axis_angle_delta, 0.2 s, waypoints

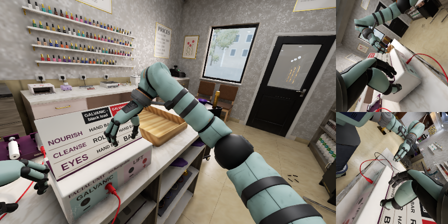R 571 -48 1060, 10 4 -99, -35 94 0, 43, tips 12 11 105, 21 67 105, 5 68 105. L 462 128 1033, 29 -9 -95, -57 78 -25, 24, tips 13 -21 105, 20 -58 105, 6 -58 105. Base. Camera 234 -33 1281, 86 -37 -36, -36 -93 10

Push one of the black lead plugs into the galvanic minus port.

right position: -0.5 0.8 -0.3; rotation: -0.44 0.90 0.00 0.8; gripper: 4.4; thumb: 0.0 0.0 0.0; index: 0.0 0.0 0.0; middle: 0.0 -0.1 0.0
left position: 2.0 4.9 -1.1; rotation: 0.92 -0.14 0.37 2.7; gripper: 2.4; thumb: 0.0 0.0 0.0; index: 0.0 0.0 0.0; middle: -0.1 0.0 0.0
base: 0.0 0.0 0.0
